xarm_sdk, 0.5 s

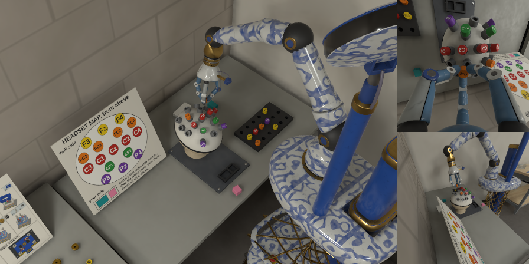R 531 170 1014, -15 30 -94, 37 90 23, 14, tips 0 -14 146, 14 8 146, -13 8 146. Base. Camera -400 913 2331, 49 -37 -79, -61 -79 -1
arm.set_servo_cartesian([531.0, 170.3, 1014.4, 166.3, -14.3, 160.9])
arm.set_gripper_position(85)
arm.move_thumb(0.0, -14.2, 145.8)
arm.move_index(13.6, 8.2, 145.5)
arm.move_middle(-13.3, 7.6, 145.9)
base.move(0.0, 0.0, 0.0)

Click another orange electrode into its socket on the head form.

arm.set_servo_cartesian([532.4, 183.9, 1009.9, 165.5, -14.9, 160.1])
arm.set_gripper_position(2)
arm.move_thumb(0.0, 4.8, 134.9)
arm.move_index(-9.6, -5.0, 129.2)
arm.move_middle(10.4, -6.3, 129.3)
base.move(0.0, -0.1, 0.0)
